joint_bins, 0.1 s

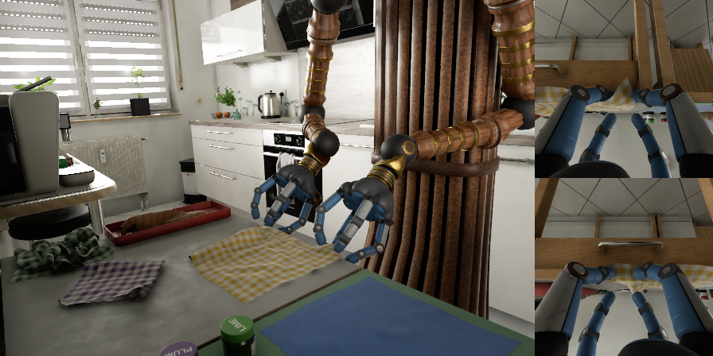R joints -62 -35 12 121 -38 -60 21, 463 -115 775, 76 0 -64, 46 71 54, 54, tips 0 -37 179, 36 0 179, 0 37 179, -37 0 179. L joints -3 -36 -16 121 -29 -39 -19, 462 124 775, 76 -1 -65, -45 71 -54, 50, tips 0 35 178, 34 0 177, 0 -34 177, -34 0 177. Torso joints 434. Base. Camera 1007 630 1100, -58 -79 -22, -80 60 -5

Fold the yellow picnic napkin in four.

125 127 129 128 128 127 130 58 128 129 128 127 128 128 128 127 128 129 128 128 128 128 128 129 128 127 128 62 128 127 129 126 128 128 128 129 128 129 128 128 128 128 128 128
